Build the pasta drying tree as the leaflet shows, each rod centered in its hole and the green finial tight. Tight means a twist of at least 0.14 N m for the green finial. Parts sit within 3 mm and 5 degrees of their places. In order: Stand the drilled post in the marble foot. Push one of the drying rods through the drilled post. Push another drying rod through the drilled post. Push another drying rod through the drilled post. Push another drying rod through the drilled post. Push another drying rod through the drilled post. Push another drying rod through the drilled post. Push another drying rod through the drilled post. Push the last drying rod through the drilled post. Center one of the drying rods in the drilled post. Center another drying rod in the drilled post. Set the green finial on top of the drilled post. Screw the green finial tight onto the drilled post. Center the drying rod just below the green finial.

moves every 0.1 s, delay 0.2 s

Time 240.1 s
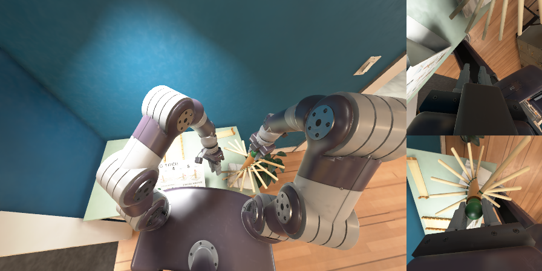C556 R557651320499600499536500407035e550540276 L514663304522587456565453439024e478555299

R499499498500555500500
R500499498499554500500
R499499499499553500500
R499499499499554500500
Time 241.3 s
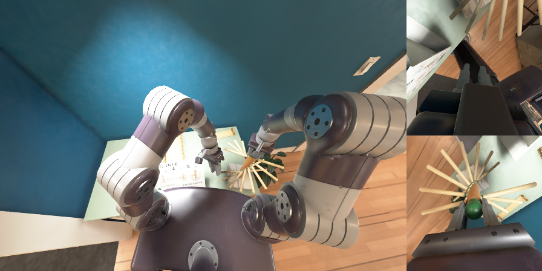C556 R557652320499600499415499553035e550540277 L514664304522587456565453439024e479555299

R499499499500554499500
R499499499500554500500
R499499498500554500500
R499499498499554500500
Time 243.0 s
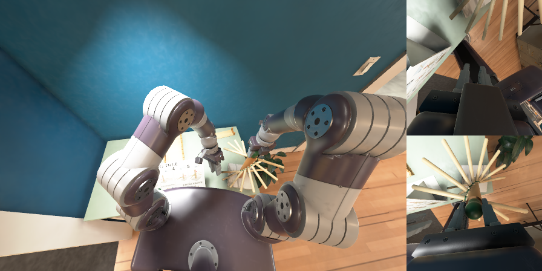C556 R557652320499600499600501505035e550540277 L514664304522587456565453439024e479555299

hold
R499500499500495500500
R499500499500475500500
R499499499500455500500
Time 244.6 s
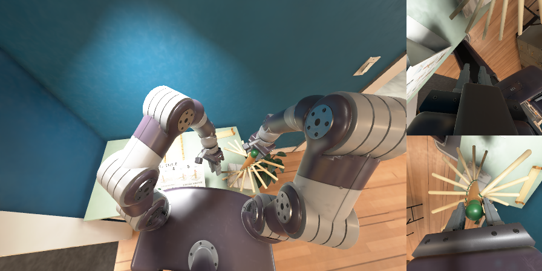C556 R557652320499600499435500576042e550540277 L514664304522587456564453439024e479555300

R499499499500447500500
R499499499500446500500
R500499499501446500500
R500499499501447500500
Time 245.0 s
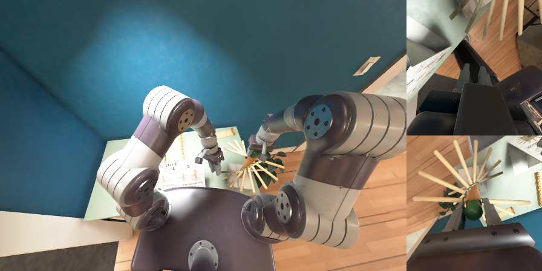C556 R557652320499600499401499514042e550540277 L514664304522587456564453439024e479555300

R499499499500446500500
R499499499500446500500
R499500499500446500500
R499500499500446500500
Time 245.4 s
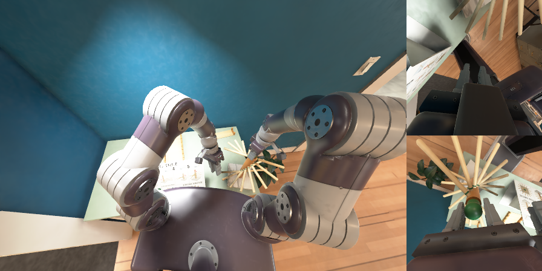C556 R557651320499600499430499429042e550540277 L514664304522587456565453439024e479555300

R499499499500447500500
R500499499501446500500
R500499499501447501500
R499499499500446500500
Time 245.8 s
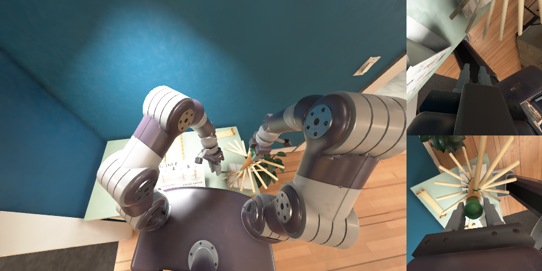C556 R557652320499600498496498400042e550540277 L514664304522587456565453439024e479555299

R499499499500446500500
R499499499500452500500
R499500498501472500500
R499500498501491500500
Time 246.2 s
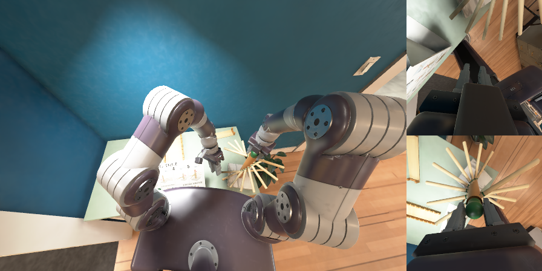C556 R557652320499600498577500437042e550540277 L514664304522587456565453439024e479555300

R500499499500499500500
R500499499
hold
hold
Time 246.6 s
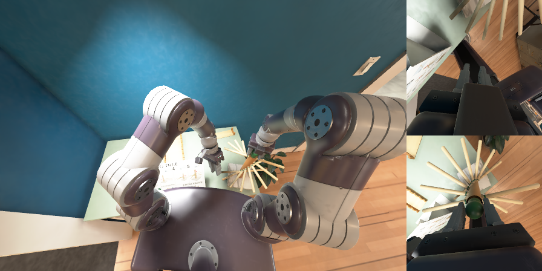C556 R557652320499600499591500459042e550540277 L514664304522587456565453439024e479555300

hold
hold
hold
R500499499500500500490
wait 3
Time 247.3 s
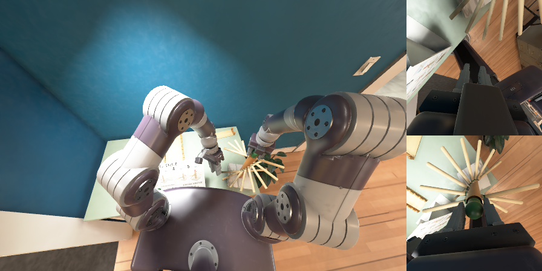C556 R557652320499600499591500458037e550540277 L514664304522587456565453439024e479555300

R499499499500512500500
R499499499500534500496
R499499499500549500500
R499499499500553500500
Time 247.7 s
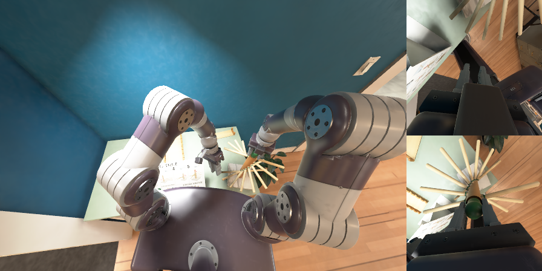C556 R557652320499600499587500451035e550540277 L514664304522587456565453439024e479555299

R500499499500554499500
R500499499499554499500
R499499498499553500500
R499499498500554500500
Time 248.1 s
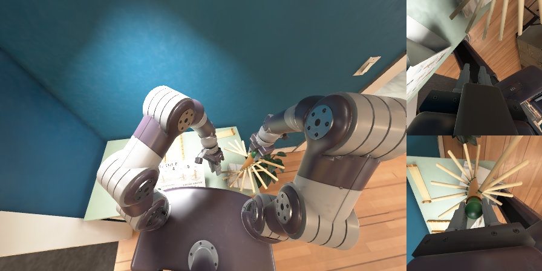C556 R557652320499600499527500404035e550540276 L514664304522587456565453439024e479555299

R499499499500554500500
R499499499499553500500
R500499499499553500500
R499499499499554500500
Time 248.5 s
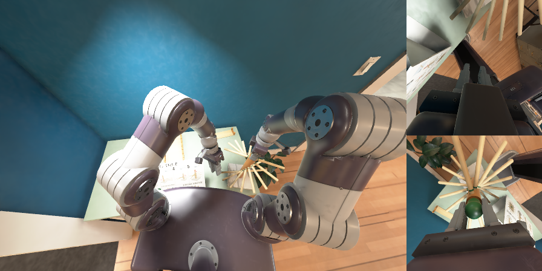C556 R557652320499600499447499415035e550540276 L514664304522587456565453439024e479555299

R499499499500554500500
R499499499500553499500
R499499498500554500500
R499499499500554500500
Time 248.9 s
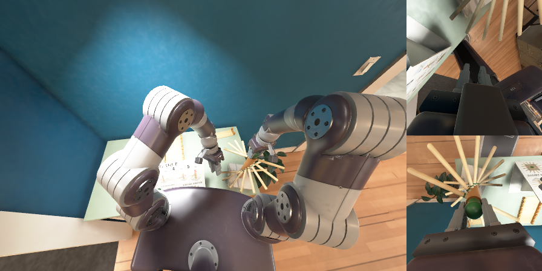C556 R557652320499600499402499481035e550540277 L514664304522587456565453439024e479555299

R500499499499553500500
R500499499499553500500
R499499499500553499500
R499499499500554499500
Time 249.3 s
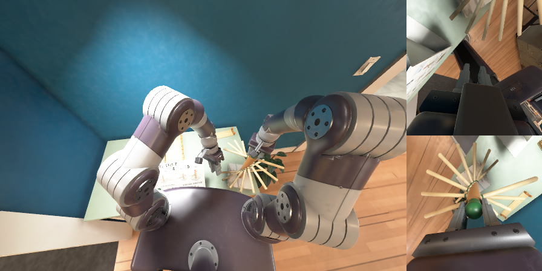C556 R557652320499600499414499551035e550540277 L514664304522587456565453439024e479555300

R499499498500554500500
R499499499500554500500
R500499499499553500500
R500499499499554500500
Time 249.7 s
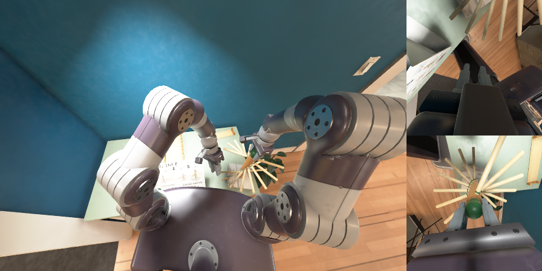C556 R557652320499600499490501599035e550540277 L514664304522587456565453439024e479555299

R499499499499554499500
R499499498500553499500
R499499498500554499500
R499499499500554500500
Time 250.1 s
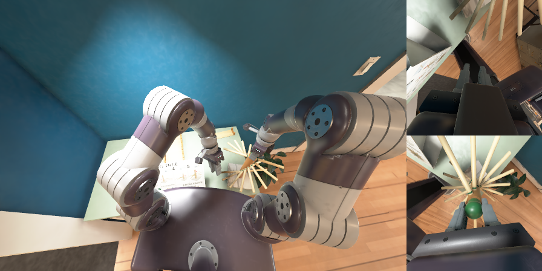C556 R557652320499600499566502575035e550540277 L514664304522587456565453439024e478555299

R499499500500541500500
R499499499500519500500
R499499499500505500500
hold
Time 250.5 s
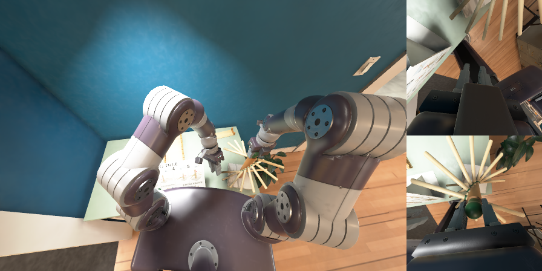C556 R557652320499600499600502509035e550540277 L514664304522587456565453439024e479555300

hold
R500499499500500500510
R500499499500500500507
hold
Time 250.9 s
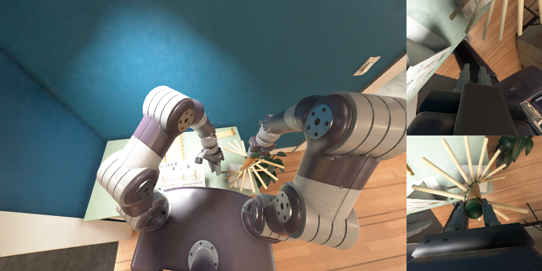C556 R557652320499600499600502505035e550540277 L514664304522587456565453439024e479555299

R499499499
R499499499500487500500
R499499499500465500500
R499499499500451500500
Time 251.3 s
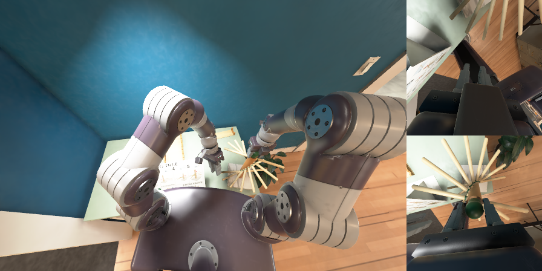C556 R557652320498600499600502505042e550540277 L514664304522587456565453439024e479555300

R499499499501447500500
R499499499501446500500
R499499499500446500500
R500499499500446500500
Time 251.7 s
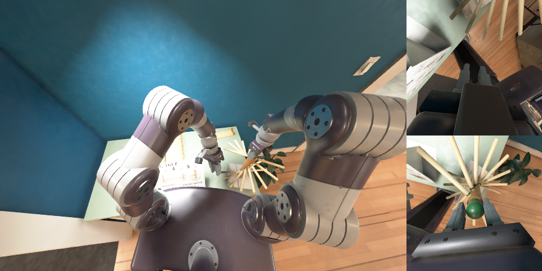C556 R557652320499600499576502565042e550540277 L514664304522587456565453439024e479555299

R500500499500447501500
R499500499500447501500
R499499499501446500500
R499499499501447500500
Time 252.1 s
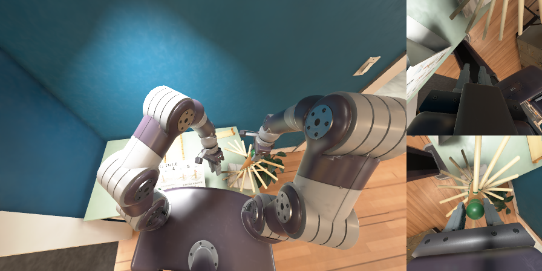C556 R557652320499600499503501600042e550540277 L514664304522587456565453439024e479555300

R499499499500446500500
R500499499500446500500
R500499499500446500500
R499499499500447500500
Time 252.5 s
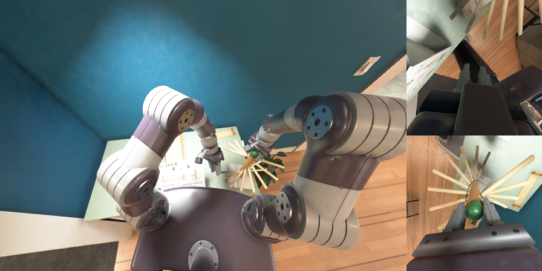C556 R557652320499600499429500570042e550540277 L514664304522587456564453439024e479555300

R499499499500447500500
R499499499500446500500
R499500499500447500500
R499500499501447501500
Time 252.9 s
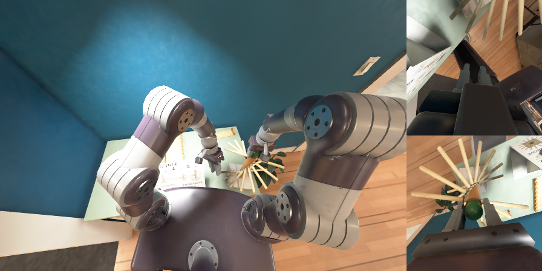C556 R557652320499600499400499494042e550540277 L514664304522587456565453439024e479555300

R499499499501447501500
R500499499500446500500
R500499499500446500500
R499499499501446500500
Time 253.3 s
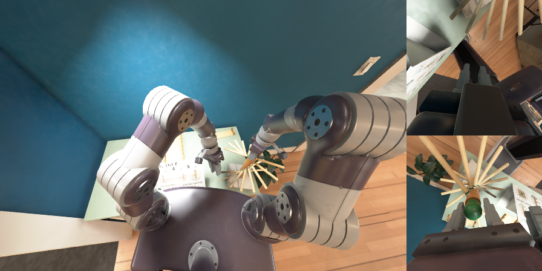C556 R557652320498600499437498423042e550540277 L514664304522587456565453439024e479555299

R499499499501447500500
R500499498500447500500
R500499499500446500500
R499499499501446500500
